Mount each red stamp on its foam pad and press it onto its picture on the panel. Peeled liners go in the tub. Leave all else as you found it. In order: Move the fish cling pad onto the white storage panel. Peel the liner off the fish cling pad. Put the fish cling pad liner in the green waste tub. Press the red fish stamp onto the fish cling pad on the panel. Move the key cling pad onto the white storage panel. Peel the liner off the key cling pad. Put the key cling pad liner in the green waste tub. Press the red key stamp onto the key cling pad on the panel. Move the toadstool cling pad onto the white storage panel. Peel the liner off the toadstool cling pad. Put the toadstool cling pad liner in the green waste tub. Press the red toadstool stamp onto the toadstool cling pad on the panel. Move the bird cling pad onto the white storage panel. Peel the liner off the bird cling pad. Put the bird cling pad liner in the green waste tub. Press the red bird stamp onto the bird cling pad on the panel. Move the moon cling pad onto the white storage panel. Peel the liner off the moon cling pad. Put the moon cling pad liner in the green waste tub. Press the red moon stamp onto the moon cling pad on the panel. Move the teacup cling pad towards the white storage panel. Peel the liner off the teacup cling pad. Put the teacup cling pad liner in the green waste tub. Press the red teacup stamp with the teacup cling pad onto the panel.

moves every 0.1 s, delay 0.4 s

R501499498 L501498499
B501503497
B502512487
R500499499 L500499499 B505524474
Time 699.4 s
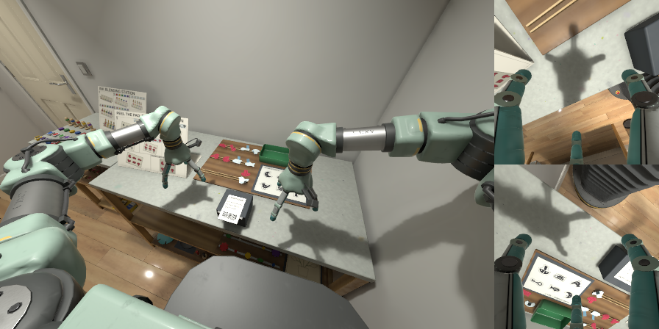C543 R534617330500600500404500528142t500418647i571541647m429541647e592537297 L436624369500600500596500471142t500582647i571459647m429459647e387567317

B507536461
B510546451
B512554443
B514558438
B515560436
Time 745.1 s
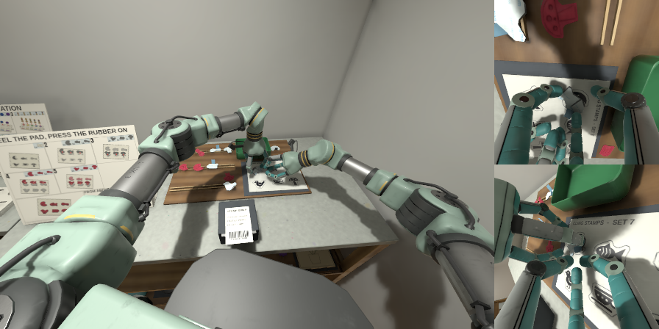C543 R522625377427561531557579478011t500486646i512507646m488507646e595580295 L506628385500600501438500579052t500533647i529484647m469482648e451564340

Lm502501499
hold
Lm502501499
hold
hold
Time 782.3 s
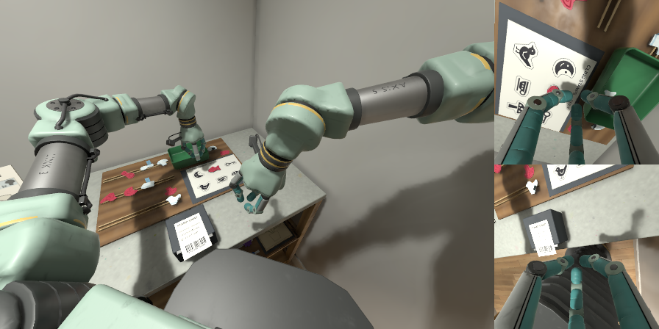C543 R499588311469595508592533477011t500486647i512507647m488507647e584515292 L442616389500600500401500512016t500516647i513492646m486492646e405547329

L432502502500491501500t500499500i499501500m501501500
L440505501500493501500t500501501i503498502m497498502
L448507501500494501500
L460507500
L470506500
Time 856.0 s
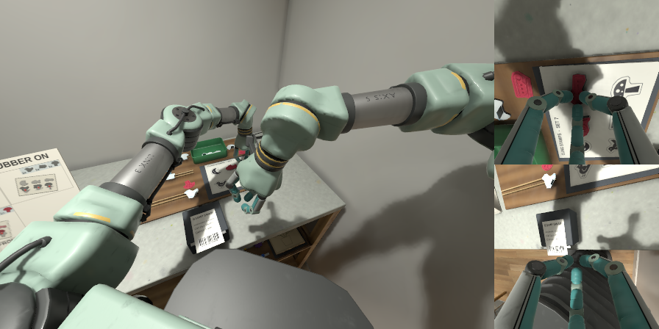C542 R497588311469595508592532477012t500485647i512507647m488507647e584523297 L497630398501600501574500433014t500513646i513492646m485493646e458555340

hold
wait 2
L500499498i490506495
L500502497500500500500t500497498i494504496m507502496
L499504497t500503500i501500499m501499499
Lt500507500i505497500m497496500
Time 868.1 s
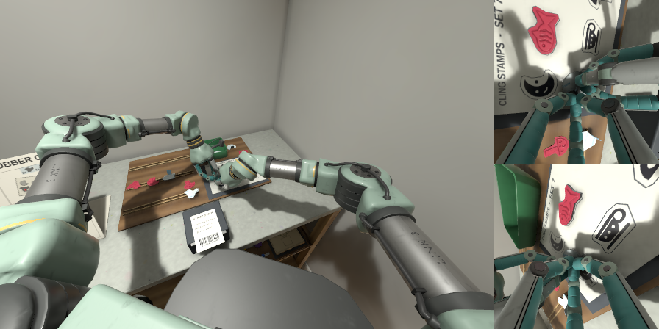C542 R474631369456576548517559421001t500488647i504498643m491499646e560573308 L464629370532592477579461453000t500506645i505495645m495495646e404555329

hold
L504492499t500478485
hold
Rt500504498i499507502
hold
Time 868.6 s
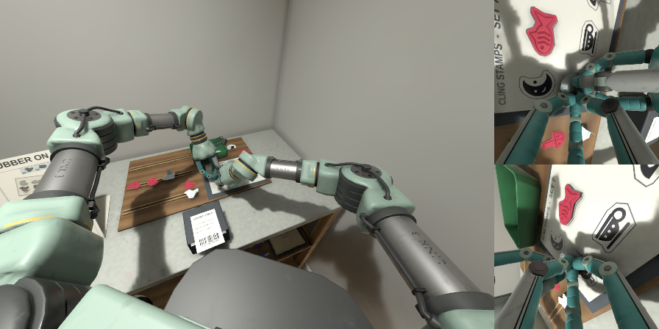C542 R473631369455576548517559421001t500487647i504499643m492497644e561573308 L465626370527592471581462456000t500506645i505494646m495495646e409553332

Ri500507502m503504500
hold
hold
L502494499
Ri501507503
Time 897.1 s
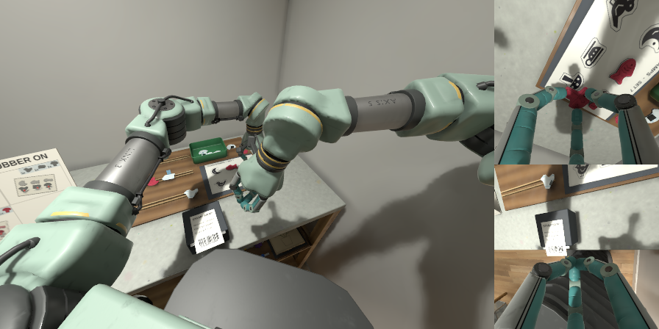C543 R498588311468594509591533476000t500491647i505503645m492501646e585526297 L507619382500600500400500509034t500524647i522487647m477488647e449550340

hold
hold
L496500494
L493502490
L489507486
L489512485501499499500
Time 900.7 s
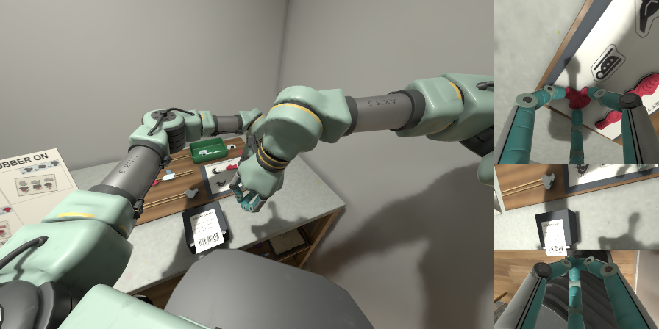C543 R498588311468594509591533476000t500491647i505503645m492501646e585526297 L506630379501600501400501505040t500529646i525486646m476487646e447557341

L500497498t500496499i496502499m504502499
L500494498t500493498i493504498m508505497
L500491499
L500488499t500495499i494503498
L499485499t500497500i496502499m505503499
L499480498t500503502i503498502m497498502
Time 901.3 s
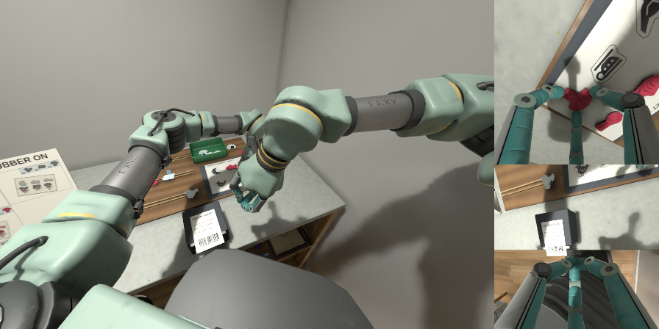C543 R498588311468594509591533476000t500491647i505503644m492501646e585526297 L506631378501600501400501505045t500531646i526485646m473484647e447558340

L494474496500501500500t500496501i497502502m503502502
L487469493500502500500t500491501i493504502m507504502
L473471487500504500500t500489501i491505501m509505501
L458479481500505500500t500499500i498502499m502501499
L445488475500508500500t500495498i492505497m507504497
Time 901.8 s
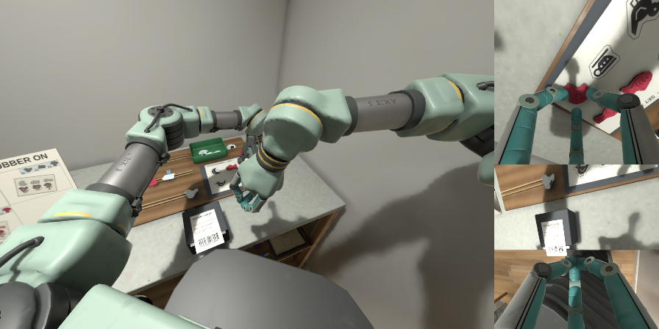C543 R498588311468594509591533476000t500491647i505503644m492501646e585526297 L506626378501600500400501505033t500526646i521488645m479488645e447555340

L437494473500510500500t500498499i498501499m502501499
L434498471500512500500t500493498i494503498m506504498
L433499471499513501500t500493498i493504497m508505497
L435500471499513501500t500500501i501499501m499500501
L437502472499512501500t500501500i500500501m500500501
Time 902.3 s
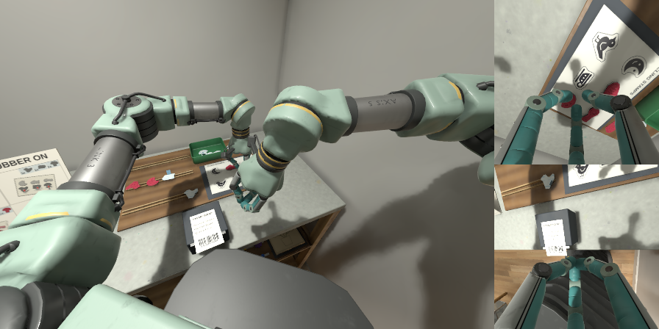C543 R498588311468594509591533476000t500491647i505503644m492501646e585526297 L491617372501600501401501512014t500517646i512493645m487493645e432548338

L444504474499511500500t500503502i505497503m495497503
L450506477499509500500
L460506481499506501500
L469506486500504501500
L480504490
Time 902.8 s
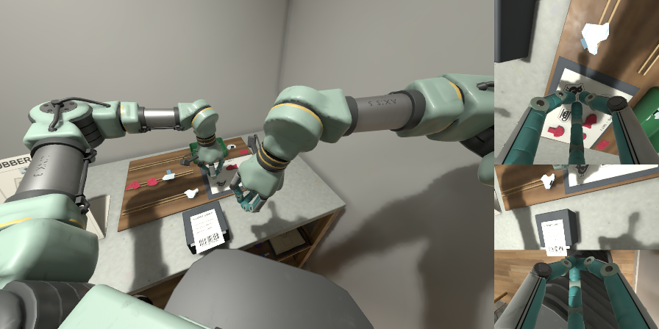C543 R498588311468594509591533476000t500491647i505503644m492501646e586527297 L464617361501600501404500529007t500513645i509494645m491495645e405547329

hold
hold
hold
Ri498497499 L501499498500500501500
L505501494503500507500
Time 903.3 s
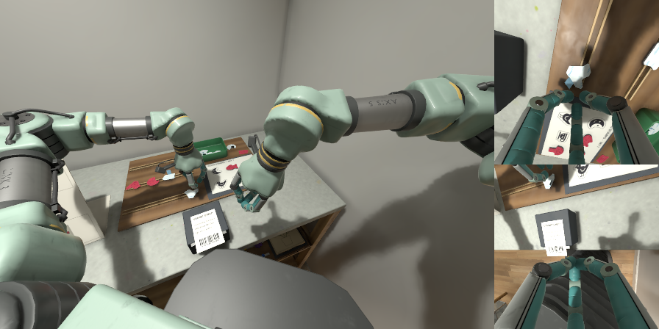C543 R498588311468594509591533476000t500491647i505503644m492501646e586527297 L450620355500600500407500537012t500514646i512493647m488493647e390549319

L509503488506500515500
L514506483509499525500e543484529
L515509482511499529500
L510513487510499525500
L502515493507499517500
L496515497503499509500
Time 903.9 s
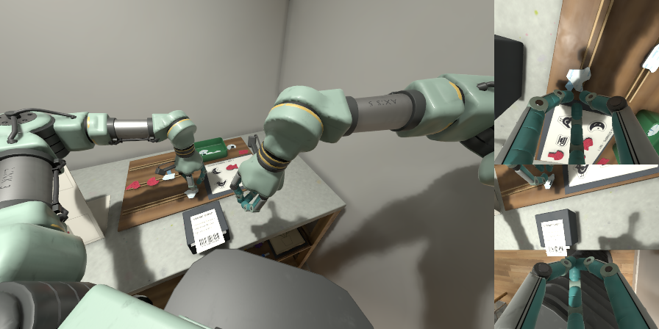C543 R498588311468595509591533476000t500491647i505503645m492501646e586527297 L450621354494600502407494537012t500514646i512493647m488493647e392548320

L494513499501500504500t500496500i496502500m504502500
Lt500495500i495503500
Lm505502500
Lt500495500i495503500m505503500
L501499499t500501500m505503500
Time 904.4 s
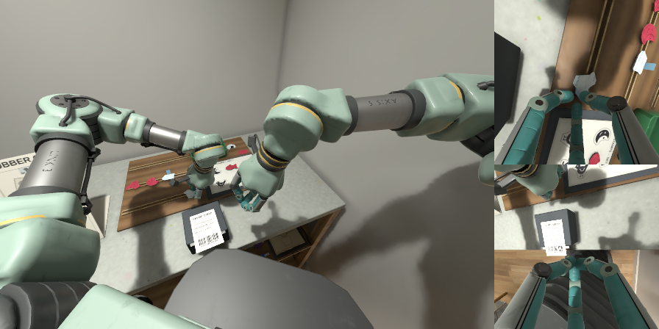C543 R498588311468594509591533476000t500491647i505503645m492501646e585526297 L451626349464592513414462533012t500514646i512493647m488493647e408545330

Lt500496498i494503497m505503497
Lt500487492i484510488m515509488
Lt500479487i475515479m524514479
Lt500478485i473516476m526515476
Lt500479486i474515477m526515478
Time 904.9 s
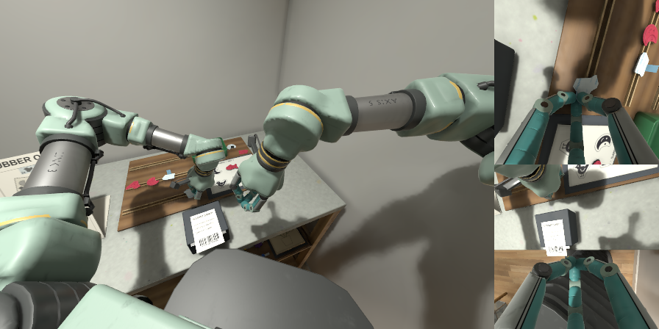C543 R498588311468594509591533476000t500491647i505503645m492501646e586526297 L451628350463592514414461533002t500509647i508495648m493495648e409546331

hold
hold
L501490499t500478486i473516476m527516477
L502481500m527516476
L508471505t500478485i472516475
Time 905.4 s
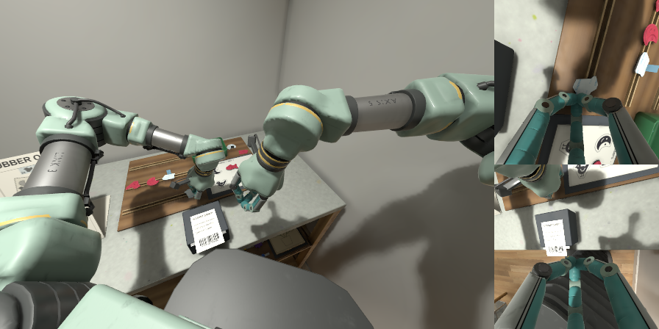C543 R498588311468594509591533476000t500491647i505503645m492501646e586526297 L451629350463592514414461533000t500507645i505497646m495497645e409546331

L516468510
L528474519500502500500
L536484524500505500500
L533493522500515500500
L525497516500525500500
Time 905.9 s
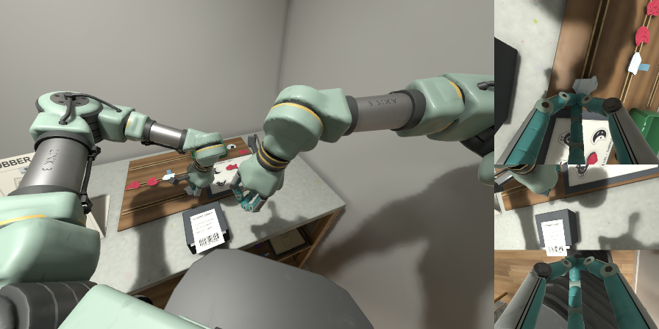C543 R498588311468594509591533476000t500491647i505503645m492501646e586526297 L452623351463592514414461533000t500507645i505497646m495497645e409544330

L516498510501536500500
L512498508501544500500
L511498507501548500500e487494494
L511498507500550500500
Ri499498499 L511498506500550500500
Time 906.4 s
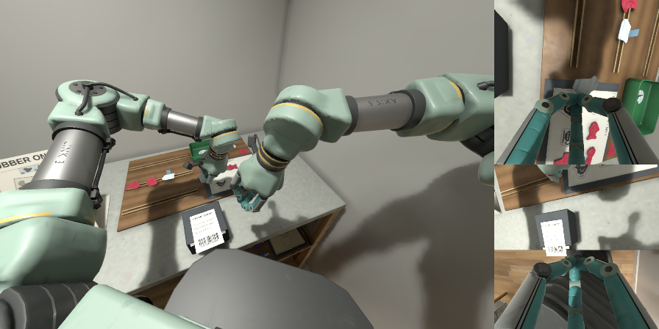C543 R498588311468594508591533476000t500491647i505503645m492501646e585526297 L463618359466592520422461548000t500507645i505497646m495497645e418539333

L510499506500550500500
L509499506500550500500
R500499500 L508498507500550500500e474504488
R500503507499504501500 L508498507500550500500e476504488
R499508517498508502500 L508498507500550500500e477503488
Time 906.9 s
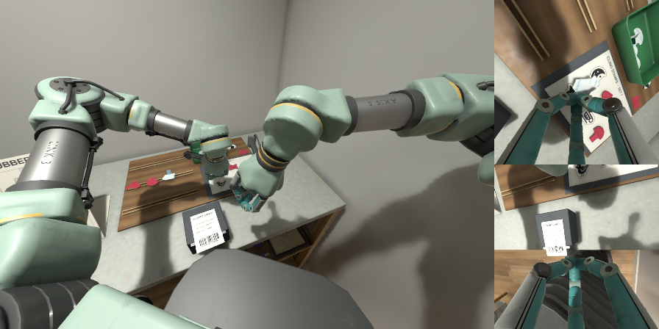C543 R498588311468594509591533476000t500491647i505503645m492501646e586526297 L469618363487592537470461587000t500507645i505497646m495497645e413537331

R499515529496516503500 L508499507500550500500e481505490
R498519539495523504500 L509499507501550500500e487505493
R497523547493532505500 L509499508501550499500e492505496
R497526552492538506500 L509500508501549499500
R496527552491543506500 L509501508500548499500
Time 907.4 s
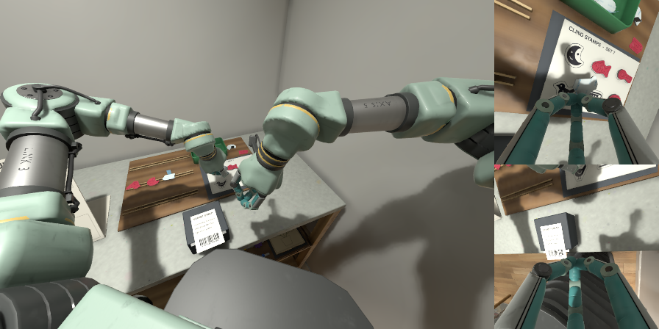C542 R498590315468594509590533471000t500491647i505503645m492501646e586528298 L473618366514592536535461586000t500507645i505497646m495497645e403539326

R497527552491544507500 L509502507500548500500
R496526551491545507500 L509504507500548500500
R496526552491545507500 L509506506501549500500
R495529551491545507500 L509509506500549500500
R494532551492543506500 L508511505500549500500
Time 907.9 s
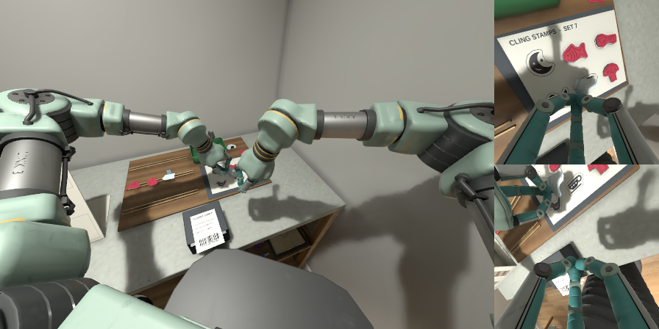C543 R496600335467593514562533429000t500491647i505503645m492501646e582538302 L477619369534592519581461543000t500507645i505497646m495497645e399540324

R493534545493537506500i498497499 L507513504500545499500
R492533537495529504500 L505514502501540499500
R493529525497519503500 L503515500501529499500
R493524515 L502515499
R496516508500504501500 L501512498
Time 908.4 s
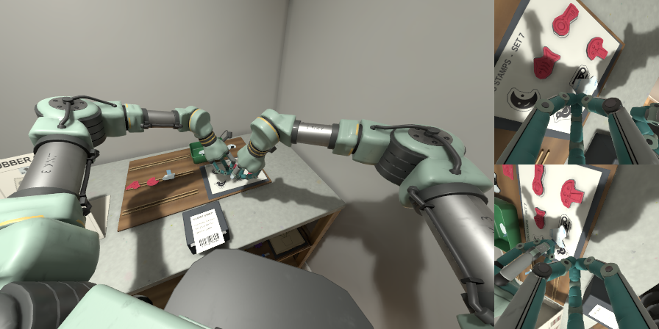C543 R494612357469593522504524403000t500491647i505503645m492501646e573550306 L480622372538592492590461482000t500507645i505497646m495497645e407546330

hold
hold
hold
R500502498
R500506499
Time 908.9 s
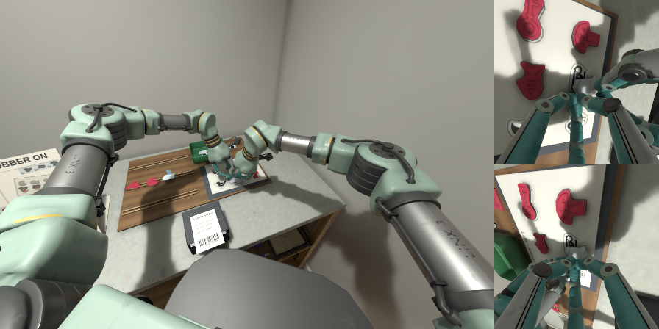C543 R491624366471593524482520404000t500491647i505503645m492501646e564559308 L481629372535592481580460455000t500507645i505497646m495497645e415551334

R500510499500499500500
R500512499
R500511499
R501509499
R501508498
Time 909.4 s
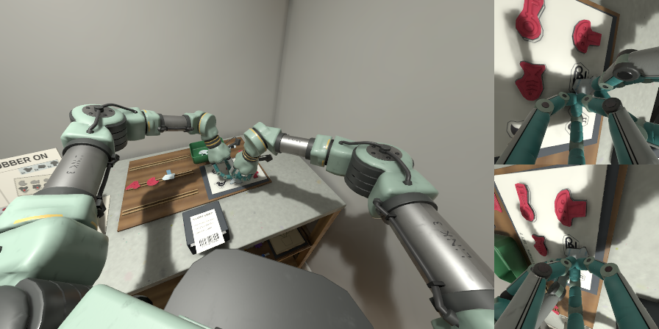C543 R491625367471593525482520404000t500491647i505503645m492501646e563561309 L481629372535592481580461455000t500507645i505497646m495497645e415552334

R501508498
R501509497
R502510497t500508495i493495496m511497494
R502513497t500518489i482488487m523490485
R502515497499500499500t500526482i473483476m532485474
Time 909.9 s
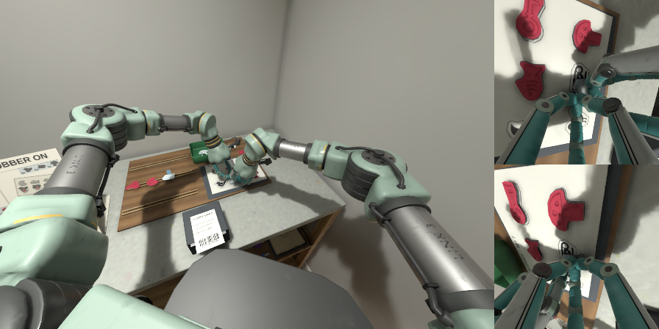C543 R491630367471593524483520404000t500491647i505503645m492501646e562564308 L481629372535592481580461455000t500507645i505497646m495497645e415552334

Rt500527482i473484476 L500497499500501501500
Rt500526483 L501495499
Ri473484477 L502492498501501502500
Rm532486475 L502489498501500503500
L503487498501500504500
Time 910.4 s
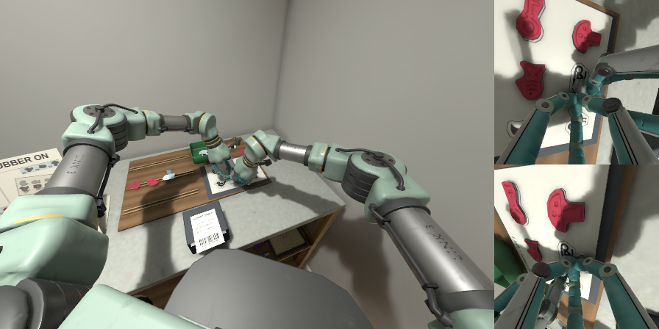C542 R491631368470592526483522404000t500492646i503502644m493500645e563565309 L481629373535592482580461455000t500507645i505497646m495497645e415552334

L503486498501500503500
Rt500526483i473483476 L503486497501500502500
L502486497501500501500t500478485
hold
Rt500527483
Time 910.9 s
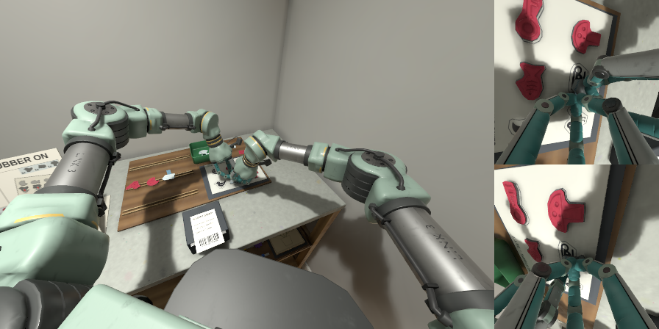C543 R491631367471592526483522404000t500492646i502502644m493499645e563565309 L482628372531594482581465454000t500507645i505496646m495496645e416550335

hold
Ri473484476
hold
hold
R502513497 L502492500
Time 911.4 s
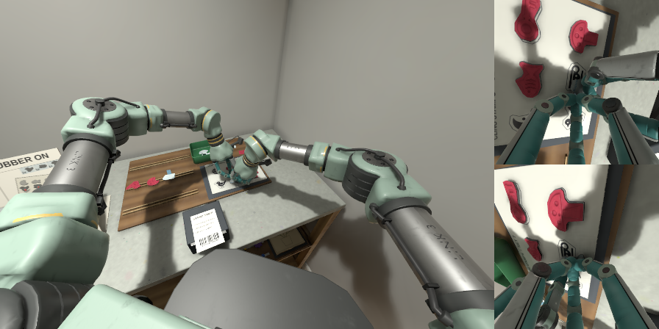C542 R491630368470592526483522404000t500492646i502501644m493498645e563565309 L482627372528594483582467453000t500507645i505495646m495496645e417548335

R502511498 L502493500
R501508498 L502494500
R501505498
R500503498 L501496499
R500500498
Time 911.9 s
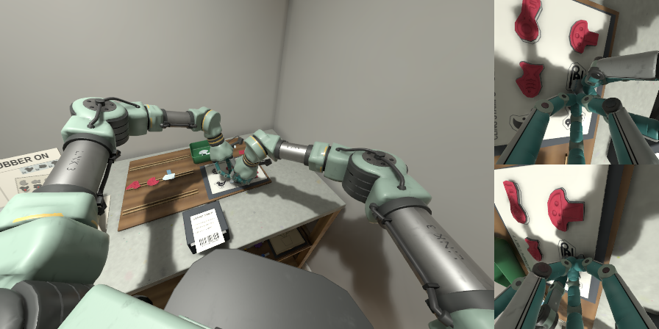C542 R491630367470592526483522404000t500492647i502501644m493498645e563565309 L482627372528594483582467453000t500507645i504495646m495496645e417548335

R500498498
R501495497
R503491494m533487474 L501496499
R506486492 L500496498
R510482491 L500493498
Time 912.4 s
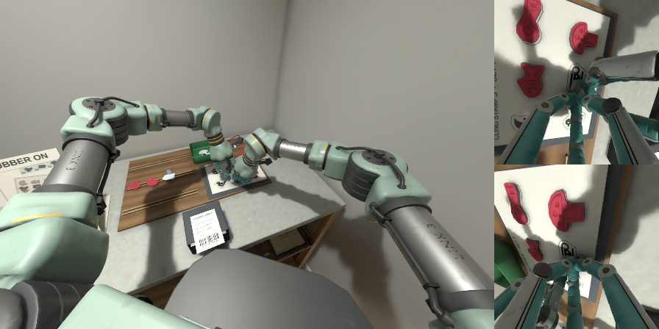C543 R491629367471592525483521404000t500492647i502502644m492498645e563564309 L482626372529594483582467453000t500507645i505496646m495496645e417548334

R512481490 L500490498
R512483489 L500490498
R510486490 L500491499
R507491493t500521487i479486483m527489481 L500494498
R504495496t500515491i486490490m519493488
